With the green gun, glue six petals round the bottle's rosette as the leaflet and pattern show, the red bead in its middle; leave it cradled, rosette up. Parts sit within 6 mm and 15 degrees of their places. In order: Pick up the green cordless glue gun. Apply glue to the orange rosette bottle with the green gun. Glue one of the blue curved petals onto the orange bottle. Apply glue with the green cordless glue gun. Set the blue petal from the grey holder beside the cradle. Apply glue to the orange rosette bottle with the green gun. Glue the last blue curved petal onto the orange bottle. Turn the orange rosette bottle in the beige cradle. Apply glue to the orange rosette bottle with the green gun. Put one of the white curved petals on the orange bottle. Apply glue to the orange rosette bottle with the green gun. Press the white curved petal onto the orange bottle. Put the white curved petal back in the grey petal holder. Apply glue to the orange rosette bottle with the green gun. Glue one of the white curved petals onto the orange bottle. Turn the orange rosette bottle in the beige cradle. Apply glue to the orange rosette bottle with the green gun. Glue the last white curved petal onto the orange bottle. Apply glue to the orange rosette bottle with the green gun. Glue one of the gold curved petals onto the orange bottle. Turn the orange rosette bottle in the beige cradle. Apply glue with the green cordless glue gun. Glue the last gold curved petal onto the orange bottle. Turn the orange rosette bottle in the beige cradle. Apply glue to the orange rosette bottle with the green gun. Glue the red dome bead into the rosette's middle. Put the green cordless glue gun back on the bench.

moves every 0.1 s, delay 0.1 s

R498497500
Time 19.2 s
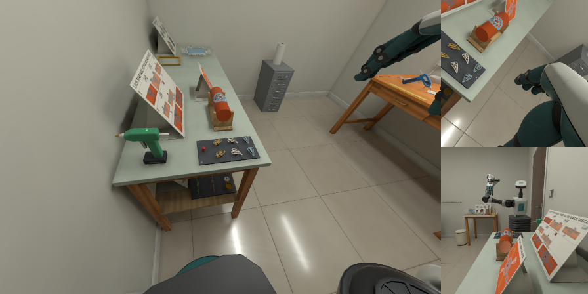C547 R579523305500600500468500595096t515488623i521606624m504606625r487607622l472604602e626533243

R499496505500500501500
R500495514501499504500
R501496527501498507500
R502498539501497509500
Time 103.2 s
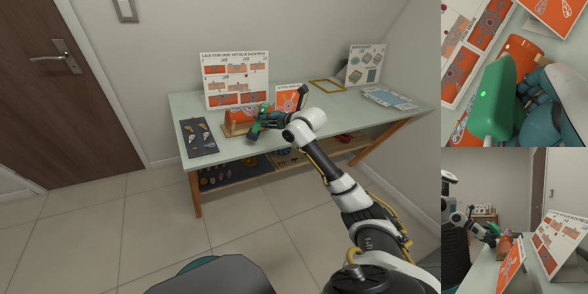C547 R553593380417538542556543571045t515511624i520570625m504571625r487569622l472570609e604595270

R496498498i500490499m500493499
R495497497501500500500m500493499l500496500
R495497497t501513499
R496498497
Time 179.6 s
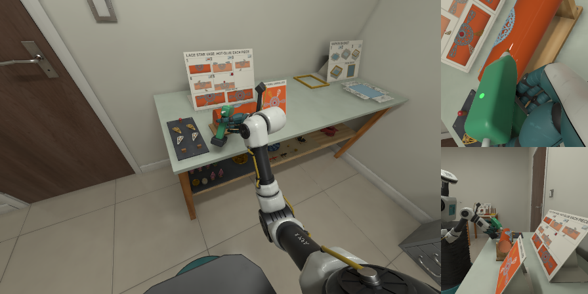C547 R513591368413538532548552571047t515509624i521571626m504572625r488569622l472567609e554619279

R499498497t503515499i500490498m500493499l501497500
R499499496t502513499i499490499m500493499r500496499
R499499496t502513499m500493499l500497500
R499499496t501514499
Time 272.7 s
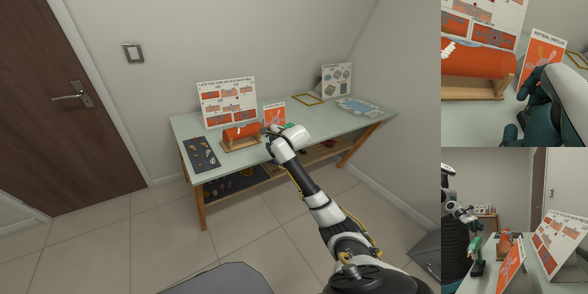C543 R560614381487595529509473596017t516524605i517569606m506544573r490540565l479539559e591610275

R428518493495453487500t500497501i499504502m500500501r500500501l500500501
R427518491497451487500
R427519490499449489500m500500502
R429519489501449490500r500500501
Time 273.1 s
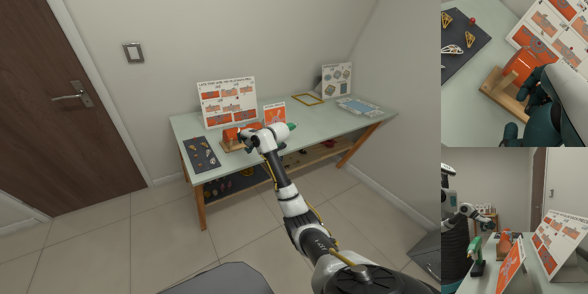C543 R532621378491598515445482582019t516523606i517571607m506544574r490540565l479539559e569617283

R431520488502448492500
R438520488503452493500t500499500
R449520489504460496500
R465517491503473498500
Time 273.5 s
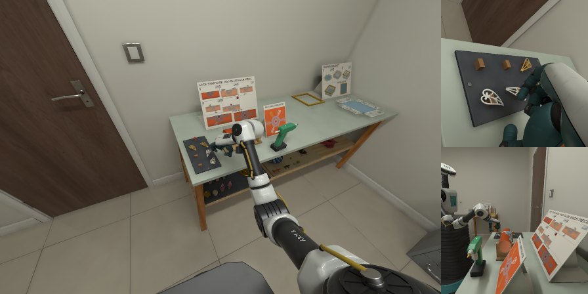C543 R506630374493599512405490528021t516522606i517572608m506544574r490540566l479539560e547616291

R481514494502485499500
R493508497501494499500
R498504499
R499500499500500500500
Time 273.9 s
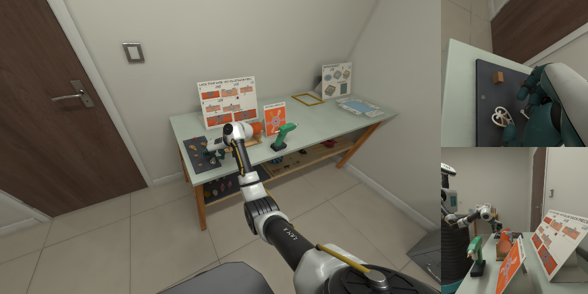C543 R499636372492599512401491509022t516521606i517572608m506544574r490540566l479539560e539614293

hold
hold
R499502500
R499506501t500501500
R498511501t500502500i500497499m500500499r500500499l500500499
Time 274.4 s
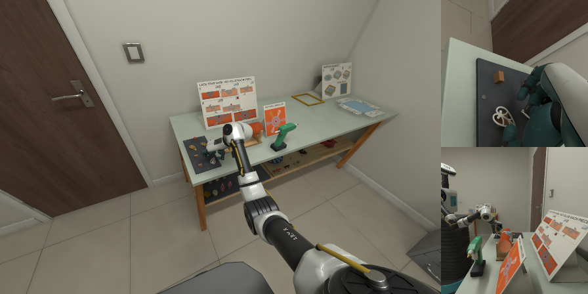C543 R499637372492599512401491509022t516521606i517572608m506544574r490540566l479539560e538614293

R499513501i500498500m500500499r499500500l501500500
R499512499t500502500i500498500r500500499l500500499
R499508499500500500500t501500500i500500501m500500501r500500501l500500501
R499503499t500501500i500498500m500500499r500500499l500500499
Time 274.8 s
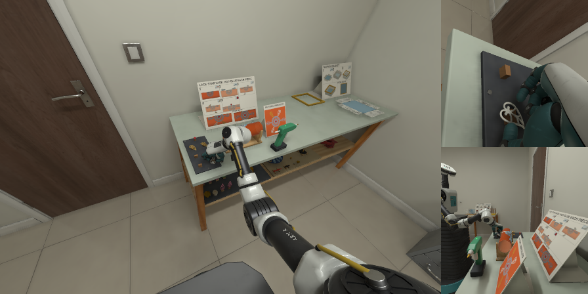C543 R498642373492599512401491509018t516523606i517570608m506544574r490540565l479539559e538615292

Ri500499500m500500501r500500501l501500500
Ri500500499
Rt501504500i501495500m500500501l500500501
Rt501504500
Rt501504500
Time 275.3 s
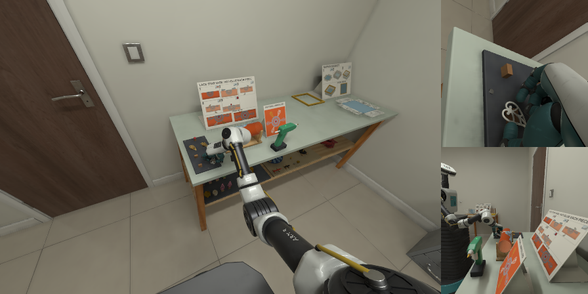C543 R498643373492599512401491509016t517525606i517569607m506544574r490540566l479539559e538615292

Rt500503500i500495500
Rt500499500i500499500
Rt500500499i500498498m500500498r500500498l501500498
Rm500500497r500500497
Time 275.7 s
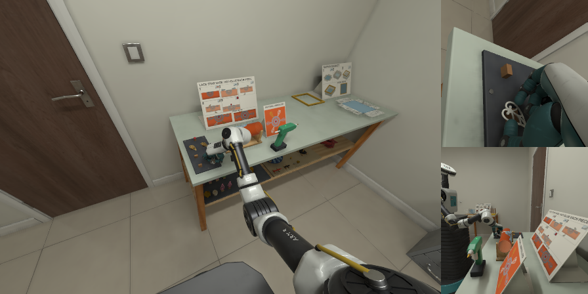C543 R498642373492599512401491509012t517527607i518564608m506544574r490540566l478539560e538615292

Rt500502499i500497499m500500497l501500497
Rm500500497r500500497
Rm500500497l500500498
Rr500501498l500501498
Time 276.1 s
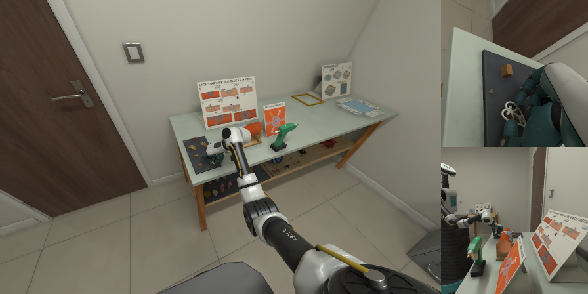C543 R498643373492599512401491509011t518527606i518564608m506544571r490540563l479539557e538615292

hold
hold
R500495499
R500489499
R504474503502499502500
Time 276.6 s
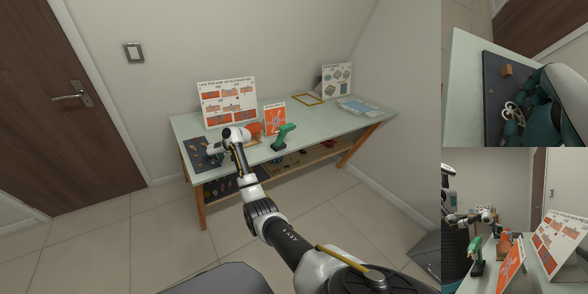C543 R498642373492599512401491509011t518528606i518564608m506544569r490541561l479540555e538615292

R510460507506498504500
R522447516511497507500
R532444523516497510500
R542448531522497513500
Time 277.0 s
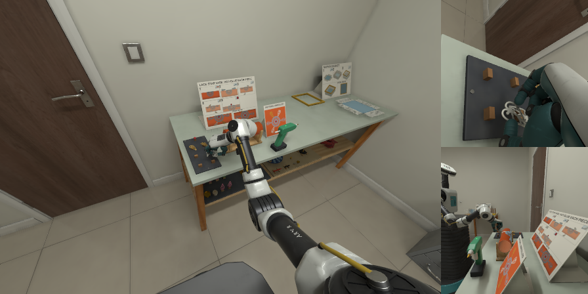C543 R502629376487597519401485506011t518528606i518564608m506544569r490541561l479540555e544612295

R548457536526498515500
R551472540529502515500
R550488540529505514500
R542507533525506511500
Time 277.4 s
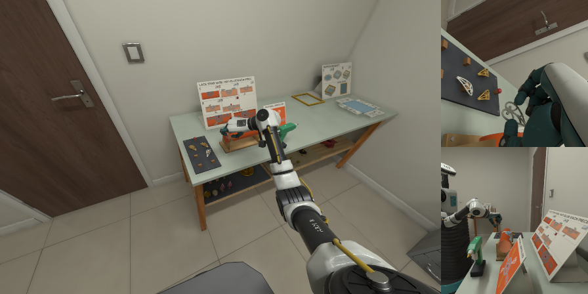C543 R520611392470582549406468496011t518528606i518564608m506544569r490541561l479540555e566605298

R531518525519506508500
R517520514511504504500
R508514506
R502507501502501500500
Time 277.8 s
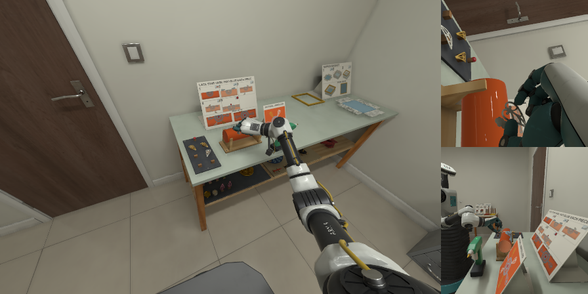C543 R533616403466562571409459492011t518528606i518564608m506544569r490541561l479540555e575604294

hold
hold
R499498498
hold
R499498499499500499500
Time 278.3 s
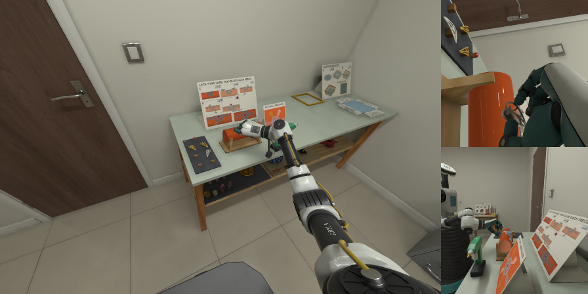C543 R534618404466561572409459492011t518528606i518564608m506544569r490541561l479540555e575605294

R499499500497499499500
R498500502494498498500
R497501504491497497500
R497501504492497497500
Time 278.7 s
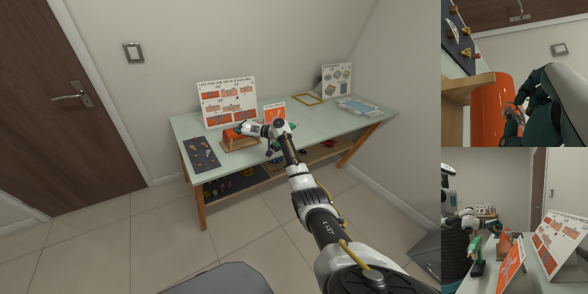C543 R533619404466564569409460493011t518528606i518564608m506544569r490541561l479540555e573604296

R497501503495498498500
hold
hold
hold
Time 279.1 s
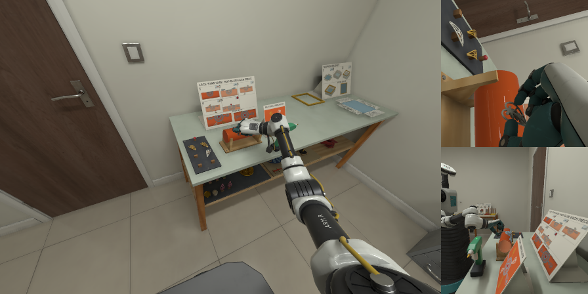C543 R533620406466570563408461493011t518528606i518564608m506544569r490541561l479540555e569600300

R500499499
R499499500
R499500501
R498500501
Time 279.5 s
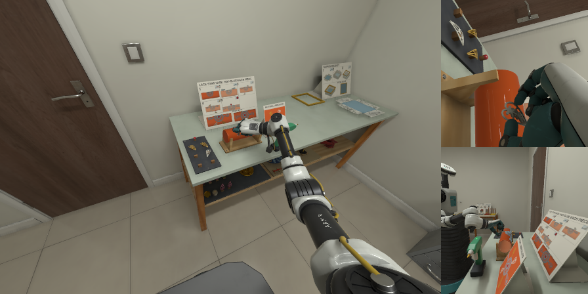C543 R533620406466570563408462493011t518528606i518564608m506544569r490541561l479540555e569600301

R498501501
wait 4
R498501501
hold
R498500501499500500500
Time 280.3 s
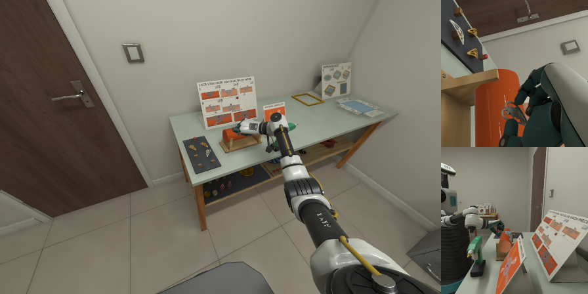C543 R533620407466570563408462493011t518528606i518565607m506544569r490541561l479540555e568600302

R498500501498499500500
R498500501498499500500
R497500501498499500500
R497500501497499500500
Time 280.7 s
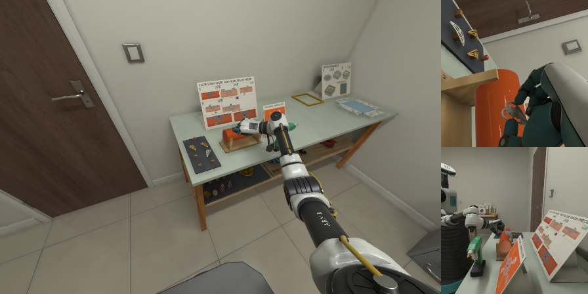C543 R533620407466571561408462493011t518528606i518565607m506544569r490541561l479540555e568599303

R498500501497499500500
hold
hold
hold
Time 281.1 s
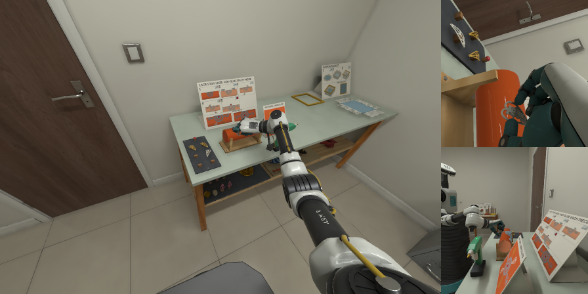C543 R533620407465573559408462493011t518528606i518565608m506544569r490541561l479540555e567597304

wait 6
R499498498
R499498497
R499497496
R500496495
R500497495
